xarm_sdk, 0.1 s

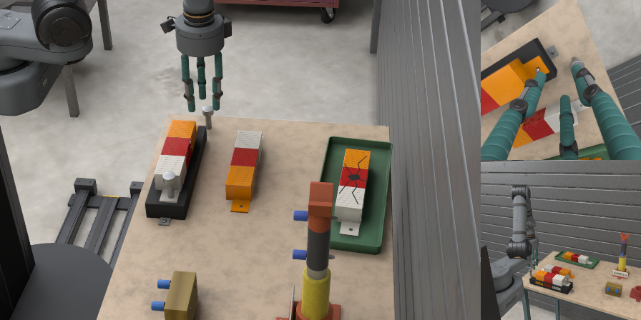R 463 95 96, 0 -1 -100, -24 97 -1, 46. Base. Camera 771 -1343 1084, -12 78 -62, 99 14 -2
arm.set_servo_cartesian([462.7, 95.0, 96.2, -179.6, -0.4, -166.0])
arm.set_gripper_position(304)
base.move(0.0, 0.0, 0.0)

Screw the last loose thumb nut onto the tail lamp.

arm.set_servo_cartesian([465.3, 115.1, 92.4, -180.2, -0.2, -152.8])
base.move(0.0, -0.2, 0.0)
